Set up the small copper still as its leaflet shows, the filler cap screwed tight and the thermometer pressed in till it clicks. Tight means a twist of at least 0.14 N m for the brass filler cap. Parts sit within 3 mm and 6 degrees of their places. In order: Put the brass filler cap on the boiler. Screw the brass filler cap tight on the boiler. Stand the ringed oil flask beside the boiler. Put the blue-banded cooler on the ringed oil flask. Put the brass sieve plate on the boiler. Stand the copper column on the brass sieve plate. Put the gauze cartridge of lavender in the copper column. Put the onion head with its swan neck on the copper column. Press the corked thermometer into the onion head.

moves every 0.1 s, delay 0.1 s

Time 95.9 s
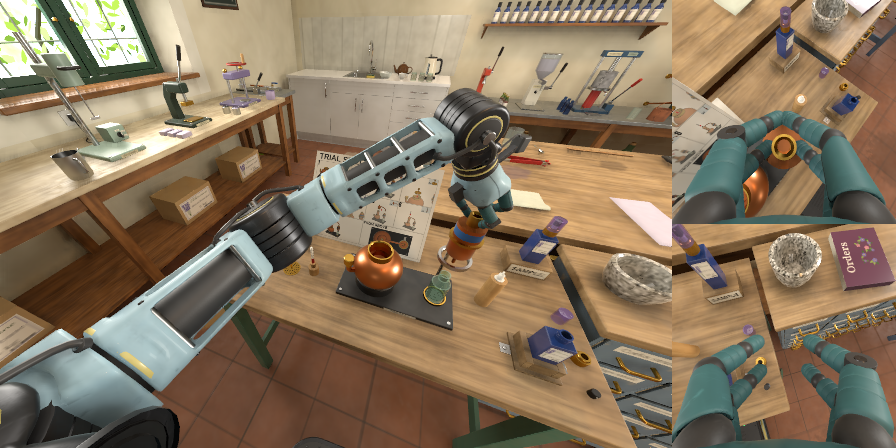C541 R654590290533582546581500442039t519472631i519528631m481528631r481472631e617548190 L570568340554582519535499406000t519503630i519494631m481482630r481518630e473557312 E516541

L496508497
L496512497
L496513498
L497518499
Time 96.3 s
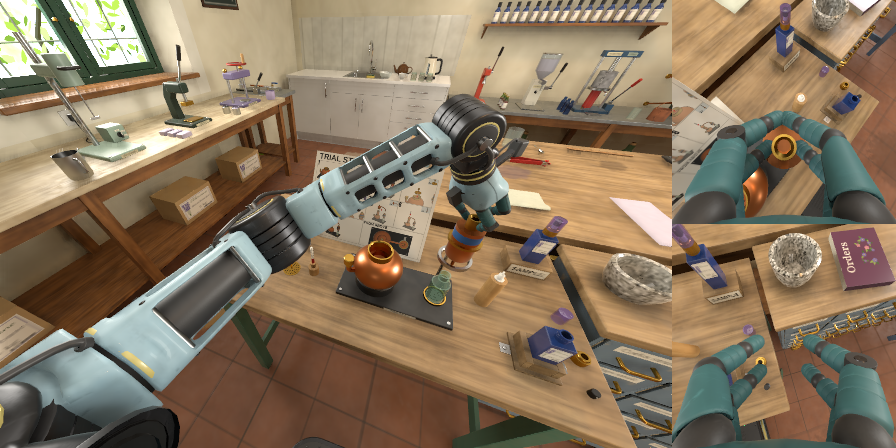C541 R654590290533582546581500442039t519472631i519528631m481528631r481472631e617548190 L570571339554582520535499406000t519503630i519494631m481482630r481518630e472559313 E516541

L498523499
L498526499
L498525499
L498520499
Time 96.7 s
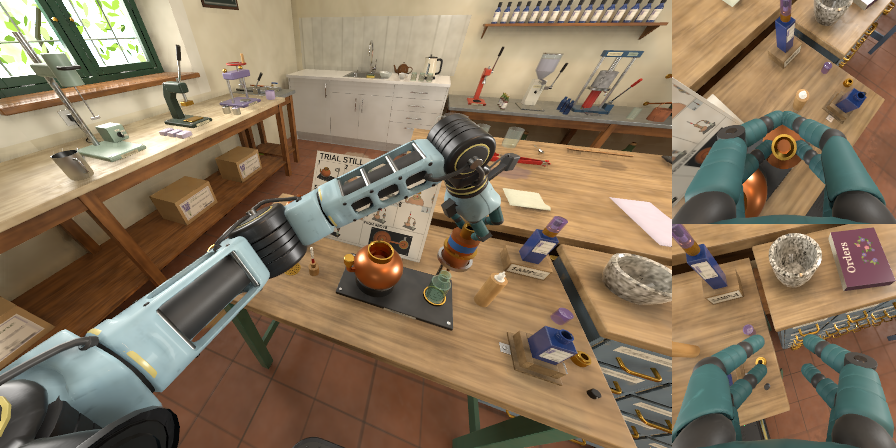C541 R654590290533582546581500442039t519472631i519528631m481528631r481472631e617548190 L570577339554582520535499406000t519503630i519494631m481482630r481518630e471563313 E516541

L498515499
L498508499
hold
hold
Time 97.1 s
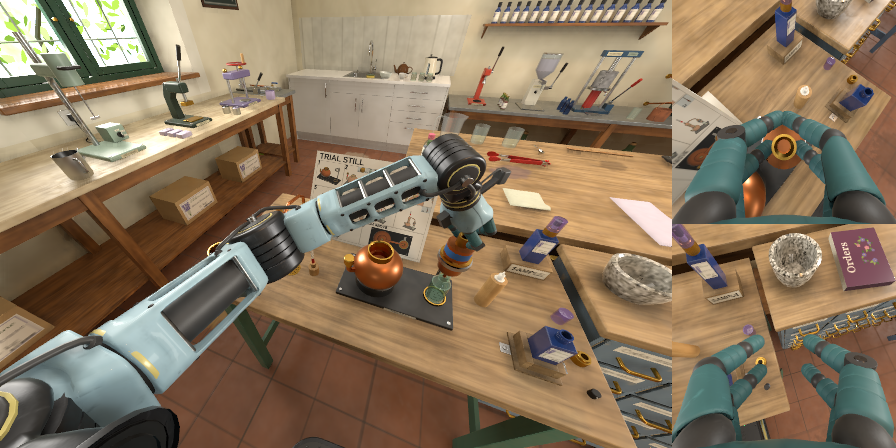C541 R654590290533582546581500442039t519472631i519528631m481528631r481472631e617548190 L570583339554582520535499406000t519503630i519494631m481482630r481518630e470566313 E516541

hold
Lt500482489m500528485
Lt500491494i500519488m500521491r500479491
Lt500508499i500498497m500505497r500494497
Lt500519501i500483500m500494500r500506500
Lt500518501i500480501m500492500r500507500
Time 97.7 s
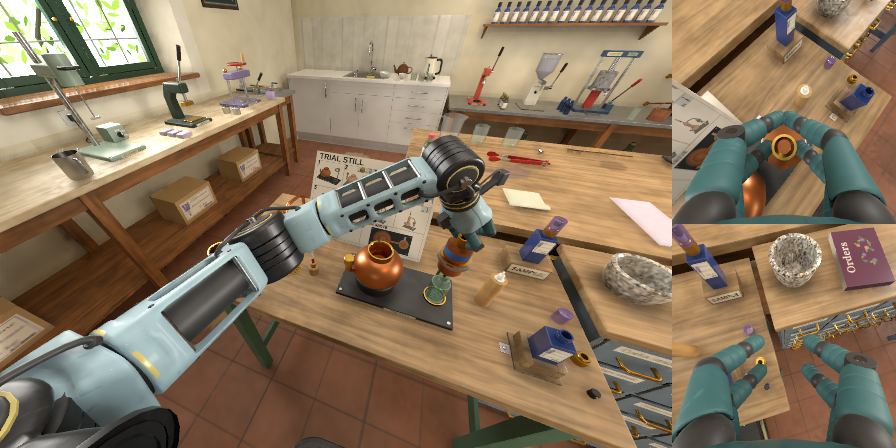C541 R654590290533582546581500442039t519472631i519528631m481528631r481472631e617548190 L569583339554582519535499406000t519505630i519494630m481482630r481519630e470566313 E516541

Lt500515502m500492501r500508501
Lm500495501r500505501
L499500499m500498500r500502500
R499499499
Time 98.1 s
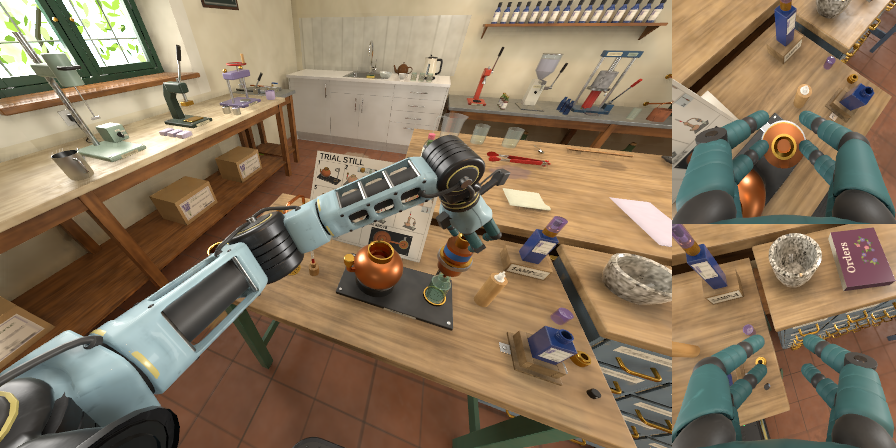C541 R654590290533582546581500442039t519472631i519528631m481528631r481472631e617548190 L569583339554582519535499406032t519524631i519476631m481474631r481526631e470566313 E516541

Lm500501500r500499500
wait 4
L498499499
hold
hold
L496489499e503496500
L493479499t500496500i500505500m500504500r500496500e503494500
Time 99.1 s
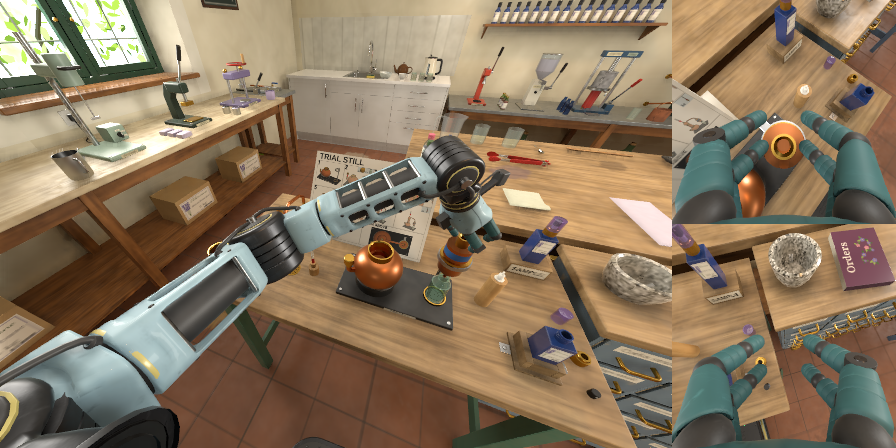C541 R654590290533582546581500442039t519472631i519528631m481528631r481472631e617548190 L569583339554582519535499406034t519525631i519474631m481475631r481525631e470566313 E516541

L482472499501499500500t500494498i500508498m500508498r500492498
L469473499500498501500t500497500i500504500m500504500r500496500
L452483501500496501500t500493498i500509498m500510498r500490498
L438495503499495502500t500501501i500499501m500499501r500501501
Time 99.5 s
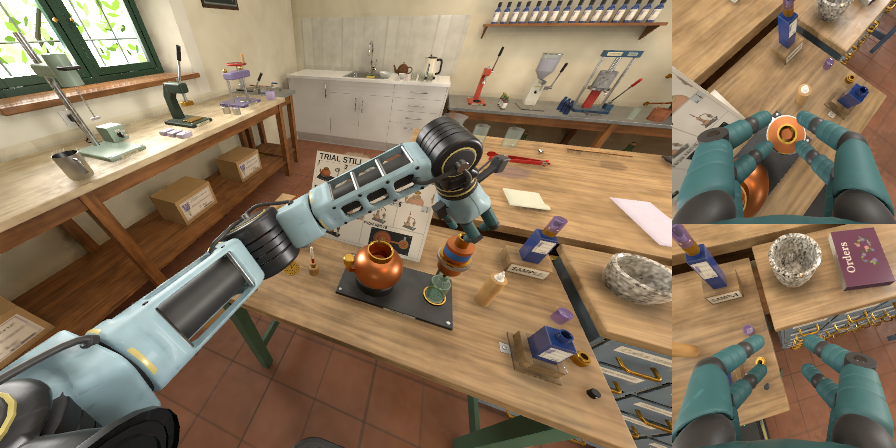C541 R654590290533582546581500442039t519472631i519528631m481528631r481472631e617548190 L564576339554582520536500407025t519521631i519480630m481480630r481520630e468565314 E516541

L429504504499494502500
L424509505499493502500t500503501r500504501
L423511505499493502500e439519503
L422511505499493502500e438519498
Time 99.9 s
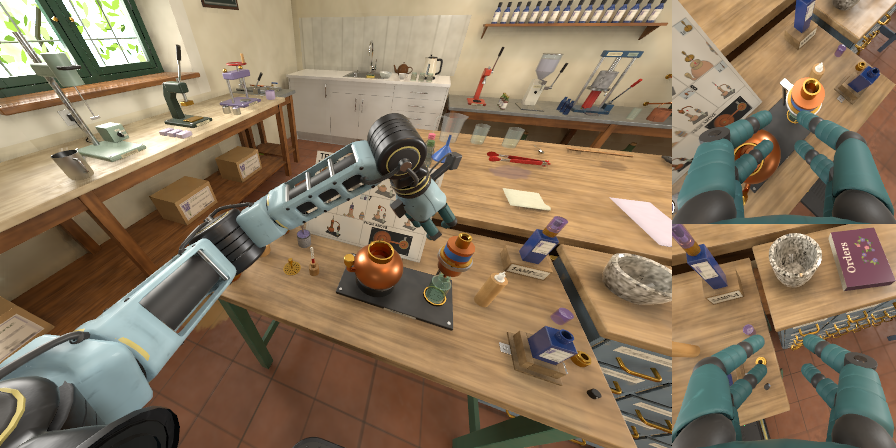C541 R654590290533582546581500442039t519472631i519528631m481528631r481472631e617548190 L544577341552582524542500409025t519521631i519479631m481480631r481520631e452569318 E516541

L422512504498493503500e437518493
L422511504498493503500e438514489
L422512505498493503500
L422513505498493503500
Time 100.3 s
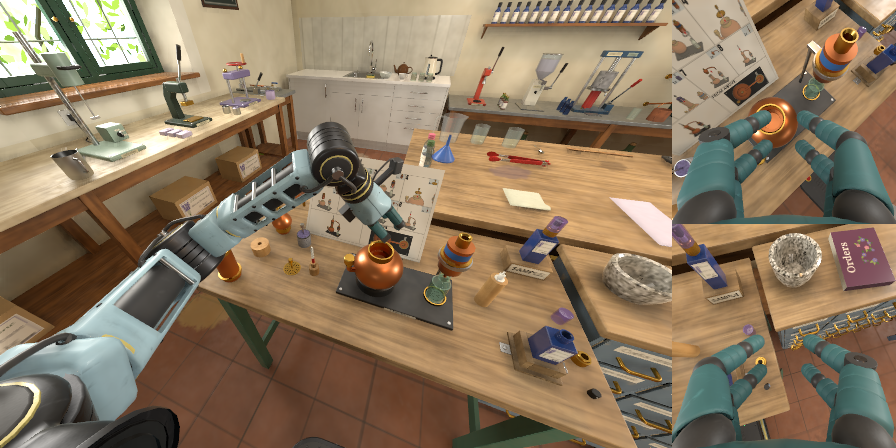C541 R654590290533582546581500442039t519472631i519528631m481528631r481472631e617548190 L517580343548584527549500413026t519521631i519479631m481479631r481521631e427575316 E516541

L424516508499493503500
L425520511499493503500
L429526515499493503500
L432531520499494502500
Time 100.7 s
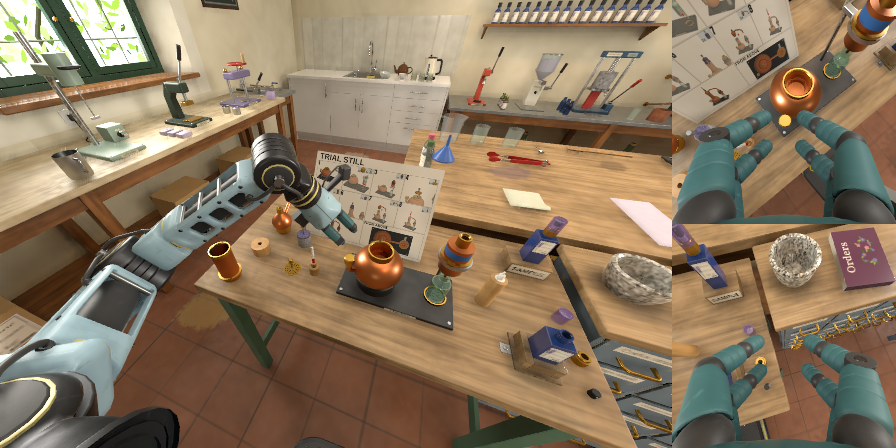C541 R654590290533582546581500442039t519472631i519528631m481528631r481472631e617548190 L498585345545585529555500416026t519521631i519479631m481479631r481521631e412577310 E516541

L438538525499494502500
L443543529499495502500
L449548532499495502500
L453550534499495502500
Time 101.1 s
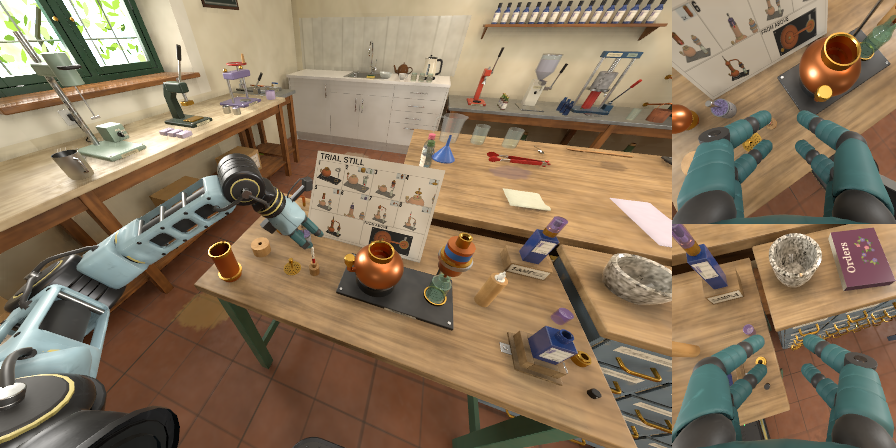C541 R654590290533582546581500442039t519472631i519528631m481528631r481472631e617548190 L479597353542586531560500420026t519521631i519479631m481479631r481521631e397576299 E516541

L457552535500495502500
L462553533
L474550527501497501500
L486544519
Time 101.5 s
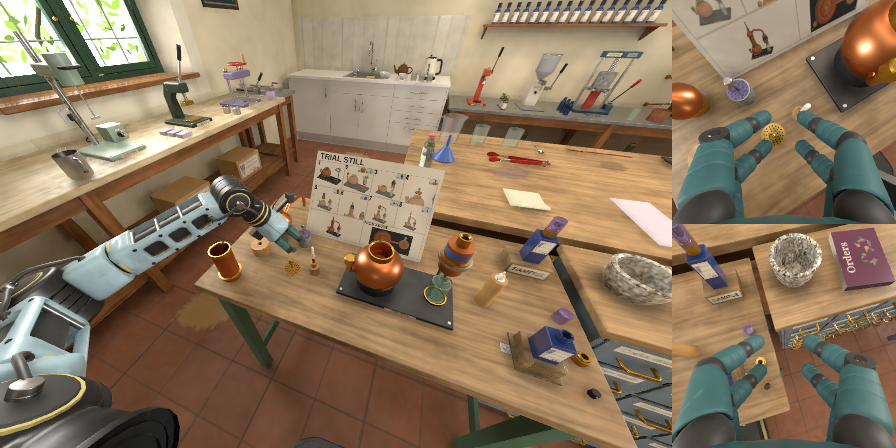C541 R654590290533582546581500442039t519472631i519528631m481528631r481472631e617548190 L466613364539587531563500422026t519521631i519479631m481479631r481521631e392577293 E516541

L495530511
L499517505
L500506501
hold
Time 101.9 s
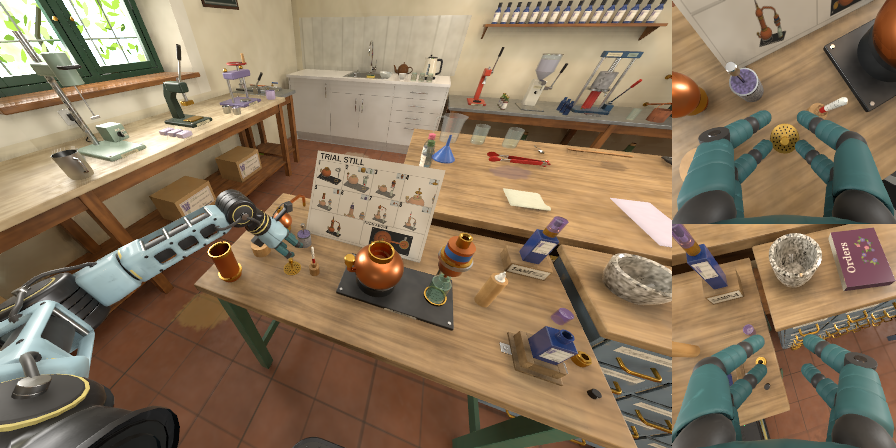C541 R654590290533582546581500442039t519472631i519528631m481528631r481472631e617548190 L464622368538587532564500423026t519521631i519479631m481479631r481521631e393580292 E516541

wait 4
L500500499
hold
hold
L501506499499499500500
L501512499
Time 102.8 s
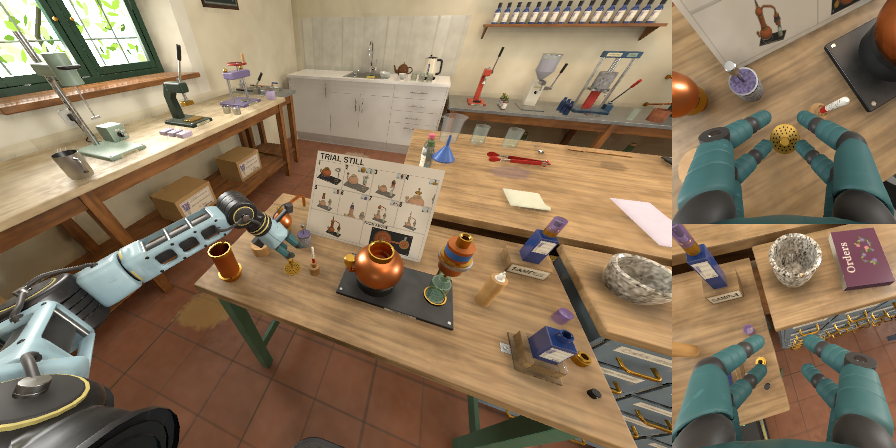C541 R654590290533582546581500442039t519472631i519528631m481528631r481472631e617548190 L464622368538586533564501423026t519521631i519479631m481479631r481521631e393580292 E516541

L501520498
L501525498t500495500i500505500m500505500r500495500
L500525498
L500522498t500495500m500505500
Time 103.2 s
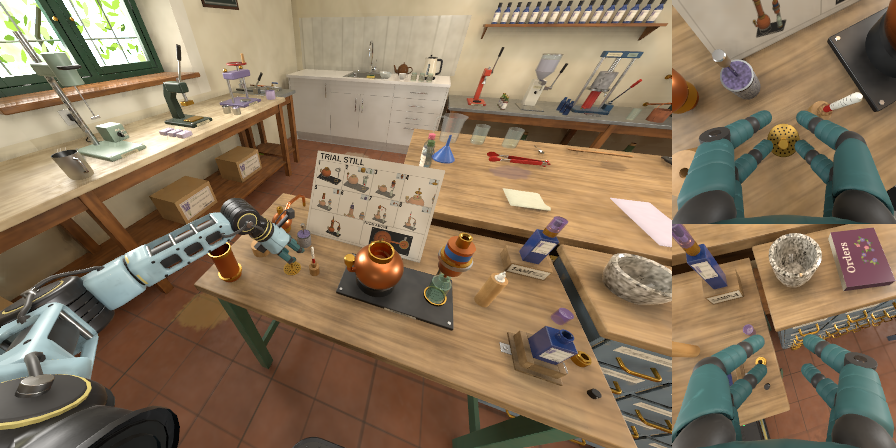C541 R654590290533582546581500442039t519472631i519528631m481528631r481472631e617548190 L465629368538587532565500424022t519519631i519481631m481481631r481519631e394582292 E516541

L499515498t500494500i500505500m500505500r500495500
Lt500495500i500505500m500505500r500495500
L499503499t500495500i500505500m500505500r500495500
Lt500494500i500505500m500505500r500495500
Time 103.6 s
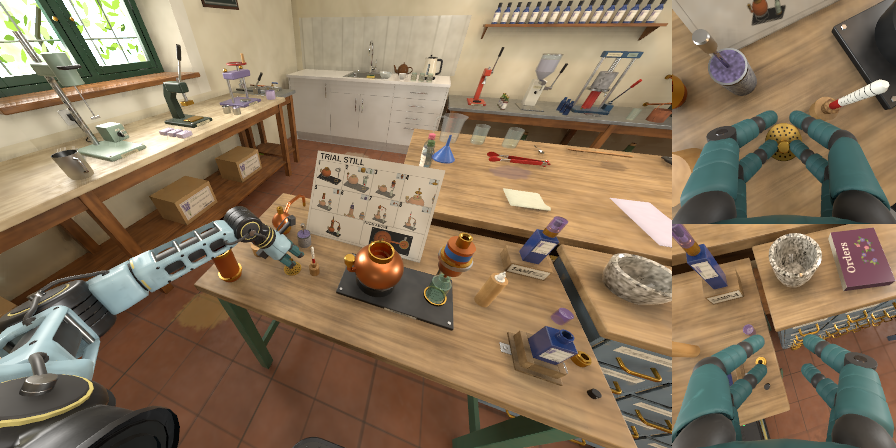C541 R654590290533582546581500442039t519472631i519528631m481528631r481472631e617548190 L465633367538587532565500424010t519512631i519486631m481486631r481514631e394584292 E516541

Lt500495500i500505500m500500499r500501500
Lt500494500i500505500r500501500
Li500505500m500500499
Lt500497500i500505500
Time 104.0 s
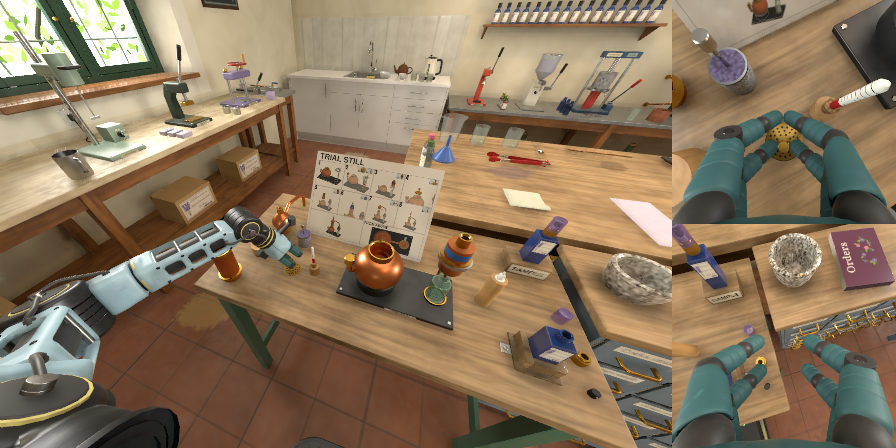C541 R654590290533582546581500442039t519472631i519528631m481528631r481472631e617548190 L465633368538587532565500424000t519506631i519491631m481486631r481515632e394584292 E516541

Lt500497498i500504498m500505499r500494498
Lt500494496i500509495m500511496r500488495
Lt500490495i500514492m500516494r500483493
Lt500490495i500515492m500516493r500483493
Lr500484493
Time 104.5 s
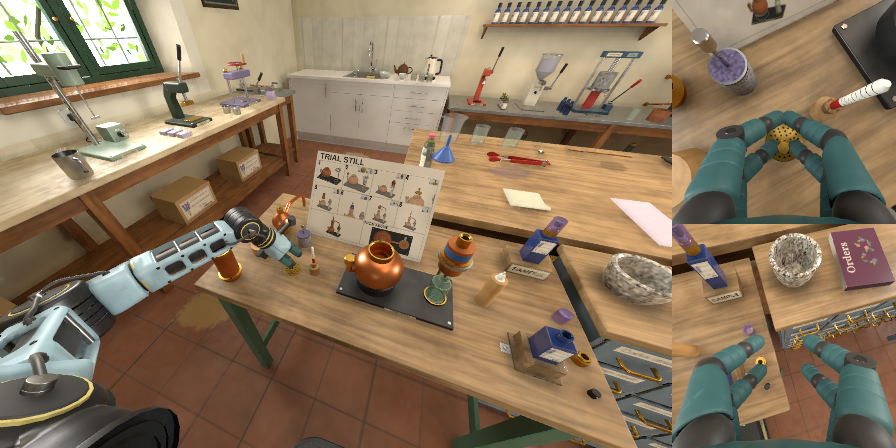C541 R654590290533582546581500442039t519472631i519528631m481528631r481472631e617548190 L465633368538587532565500424000t519505630i519493631m481487631r481513631e394584292 E516541

hold
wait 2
L499496499
L499491499
L500484500
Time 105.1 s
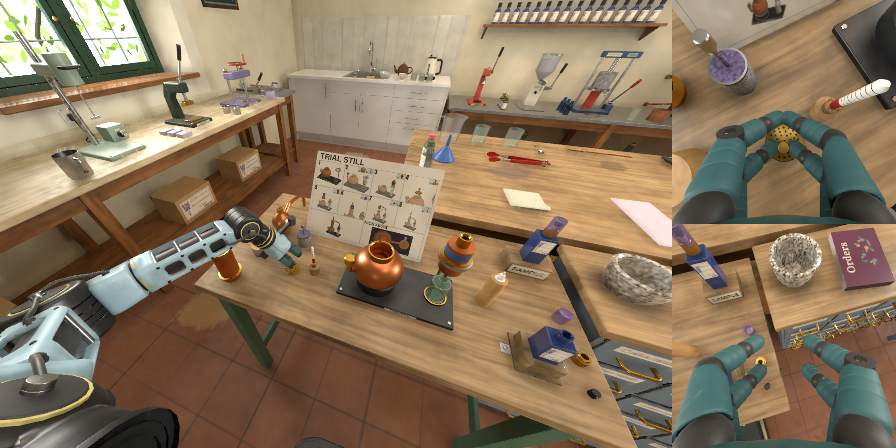C541 R654590290533582546581500442039t519472631i519528631m481528631r481472631e617548190 L465633367538587532565500424000t519504630i519493630m481487631r481512631e394584292 E516541

L500479500
L500477500
L499479499
L499484499
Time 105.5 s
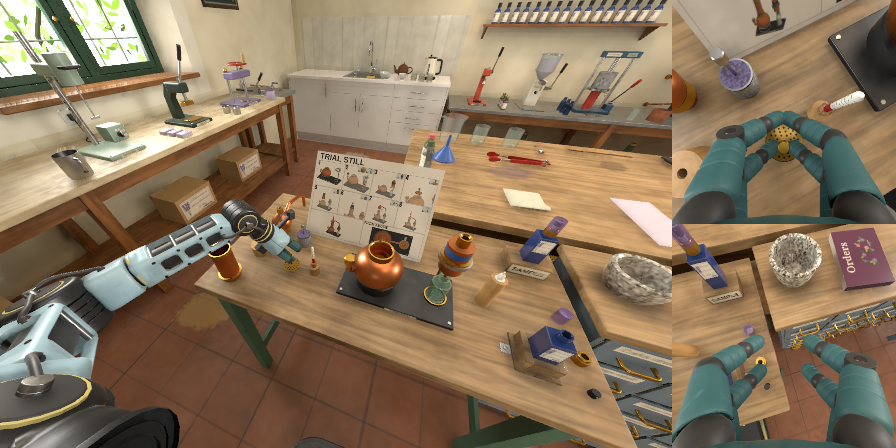C541 R654590290533582546581500442039t519472631i519528631m481528631r481472631e617548190 L465627368538587532565500424000t519504630i519493630m481487631r481512631e394582292 E516541

hold
hold
hold
hold
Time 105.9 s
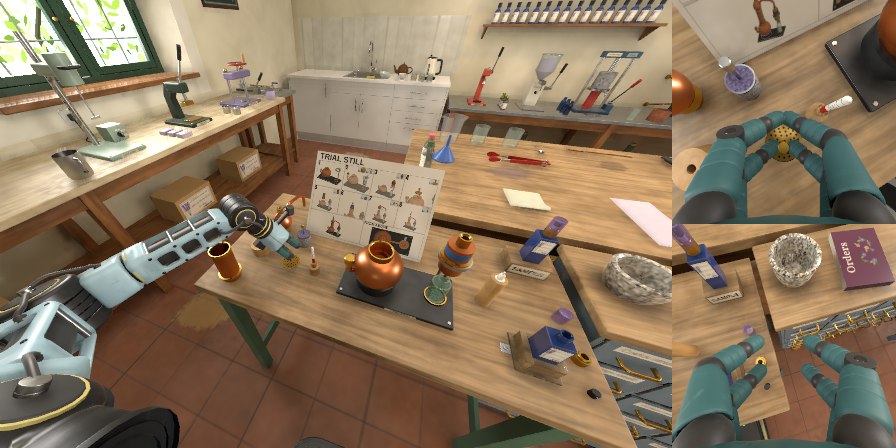C541 R654590290533582546581500442039t519472631i519528631m481528631r481472631e617548190 L465624368538587532565500424000t519504630i519493630m481487631r481512631e393581293 E516541

L500491499
L500481499
L500466499
L501454499
L507444498
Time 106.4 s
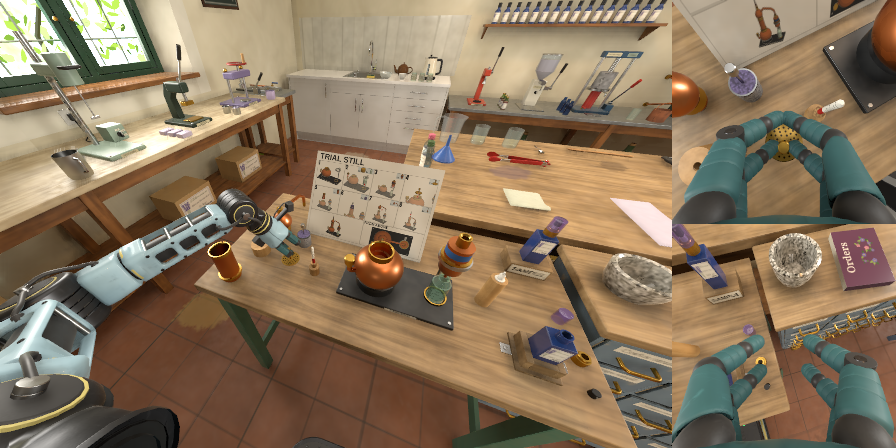C541 R654590290533582546581500442039t519472631i519528631m481528631r481472631e617548190 L465618368538587532565500424000t519504630i519493630m481487631r481512631e393579293 E516541

L515438497
L528441494
L541448491
L553461489
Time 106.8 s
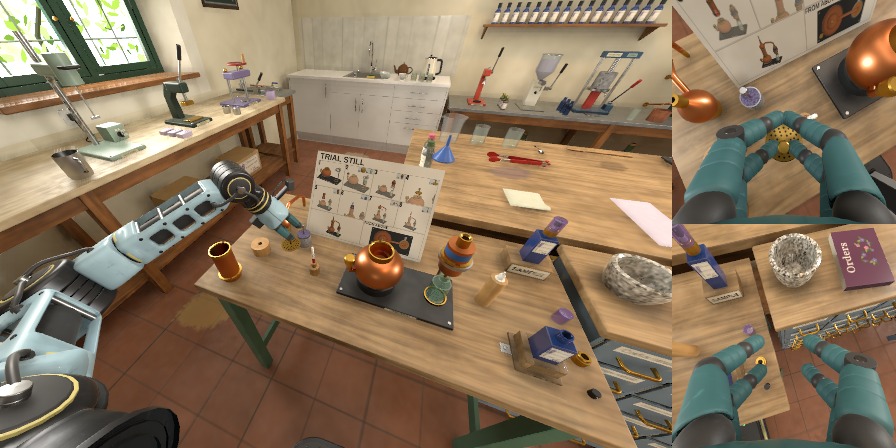C541 R654590290534582546581500442039t519472631i519528631m481528631r481472631e617548190 L469603367538587532565500424000t519504630i519493630m481487631r481512631e396576298 E516541

L561472487
L567482486e548506529
L569489485e552506527
L570493485501500499500
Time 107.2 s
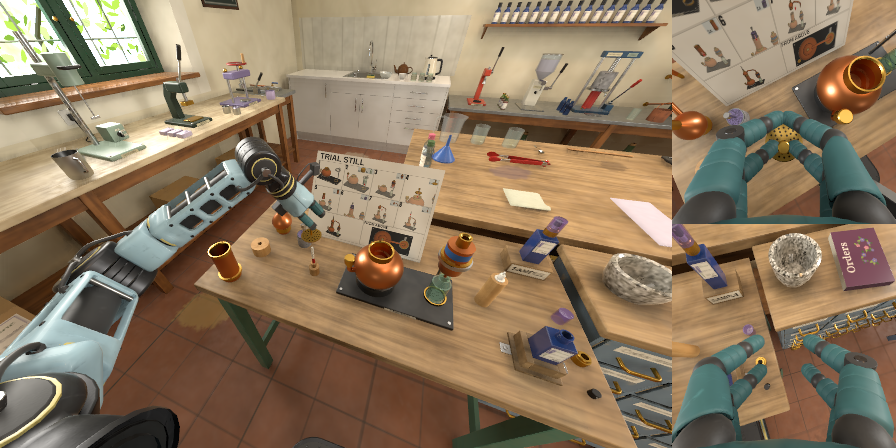C541 R654590290533582546581500442039t519472631i519528631m481528631r481472631e617548190 L486592364538587532565500424000t519504630i519493630m481488631r481512631e408577307 E516541

L570494485
L570494485
L569495485501501499500
L564496486
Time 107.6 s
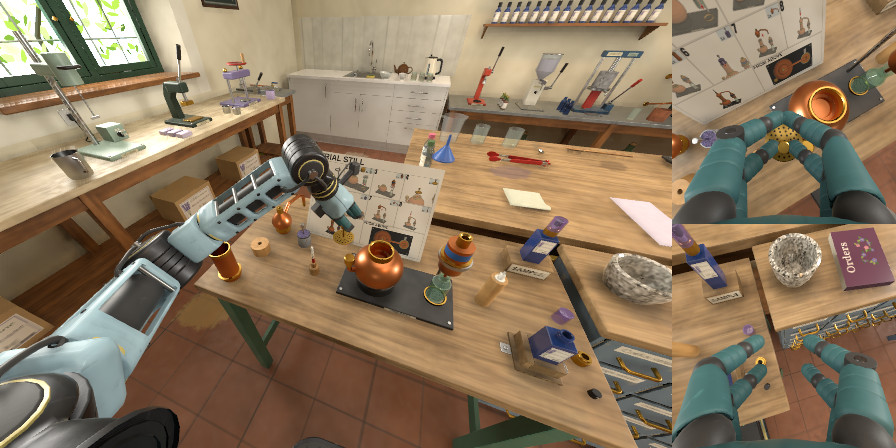C541 R654590290533582546581500442039t519472631i519528631m481528631r481472631e617548190 L508590360538587532565500424000t519504630i519493630m481488631r481512631e424577314 E516541

L556498487
L541505490
L527512493
L513513496
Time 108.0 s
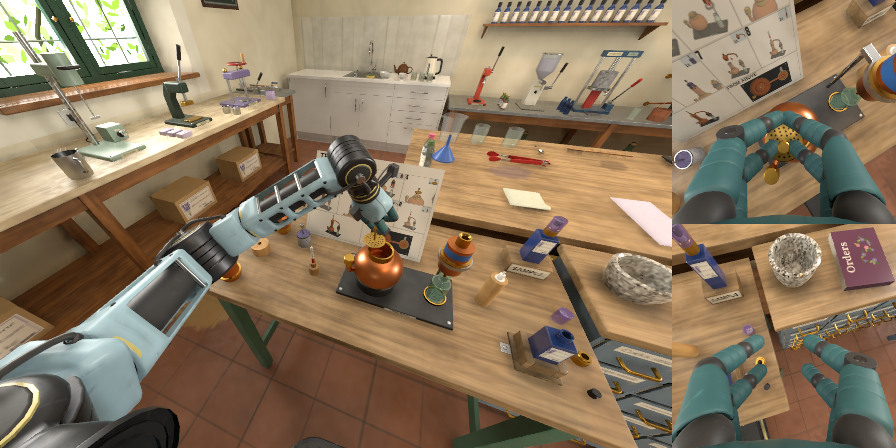C541 R654590290533582546581500442039t519472631i519528631m481528631r481472631e617548190 L526590356538587532564500423000t519504630i519493630m481488631r481512631e439575317 E516541

hold
hold
hold
hold
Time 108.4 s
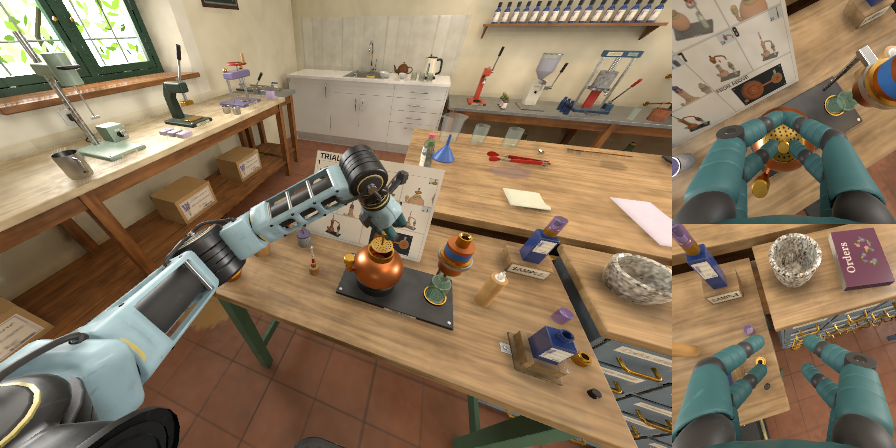C541 R654590290533582546581500442039t519472631i519528631m481528631r481472631e617548190 L530593355538586532564500423000t519504630i519493630m481488631r481512631e441576317 E516541

L499504500
L499508500
L498511500500500499500e499509497
L498511499
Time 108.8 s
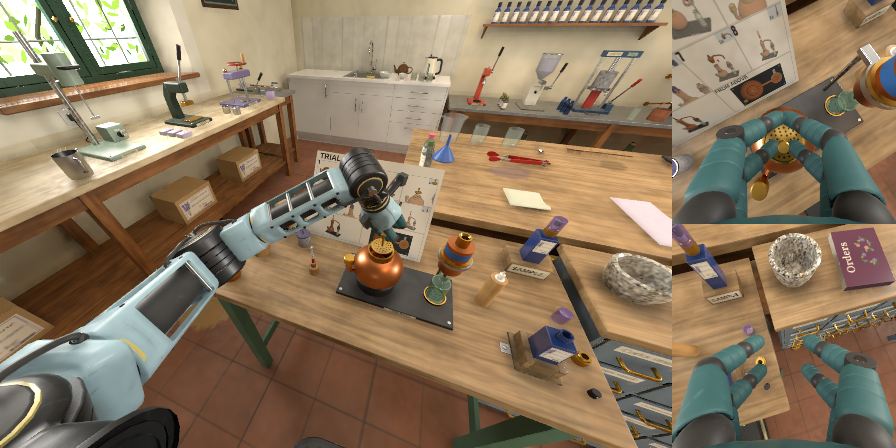C541 R654590290533582546581500442039t519472631i519528631m481528631r481472631e617548190 L530595355539586533564500423000t519504630i519493630m481488631r481512631e441577317 E516541

L498512499
L499514499
L499518499
L499520499
